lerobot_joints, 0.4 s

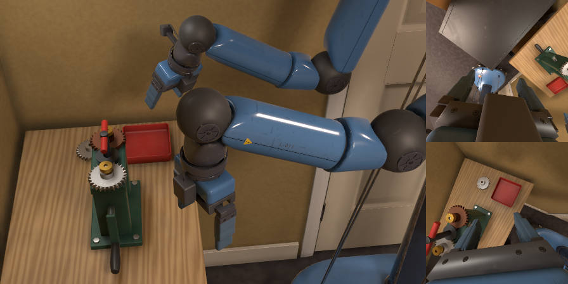R joints 27 7 113 -17 -101 -128, 447 -475 274, 14 -40 -91, -99 -11 -11, 72. L joints -25 53 62 0 -115 25, 637 -47 390, 0 0 -100, 0 -100 0, 94. Torso joints 801. Base. Camera 986 455 1142, -43 -59 -69, -81 58 1
{"right_j1.pos": 27.0, "right_j2.pos": 7.1, "right_j3.pos": 113.0, "right_j4.pos": -17.2, "right_j5.pos": -100.7, "right_j6.pos": -127.9, "right_grip.pos": 76, "left_j1.pos": -25.2, "left_j2.pos": 52.7, "left_j3.pos": 62.0, "left_j4.pos": 0.0, "left_j5.pos": -114.7, "left_j6.pos": 25.2, "left_grip.pos": 100, "t1.pos": 801.2, "forward.pos": 0.0, "left.pos": 0.0, "turn_left.pos": 0.0}

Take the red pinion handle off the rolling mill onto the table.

{"right_j1.pos": 16.4, "right_j2.pos": 25.9, "right_j3.pos": 93.0, "right_j4.pos": -24.2, "right_j5.pos": -111.1, "right_j6.pos": -102.5, "right_grip.pos": 61, "left_j1.pos": -25.2, "left_j2.pos": 52.6, "left_j3.pos": 62.1, "left_j4.pos": 0.0, "left_j5.pos": -114.8, "left_j6.pos": 25.2, "left_grip.pos": 100, "t1.pos": 801.2, "forward.pos": -0.2, "left.pos": 0.4, "turn_left.pos": 0.0}
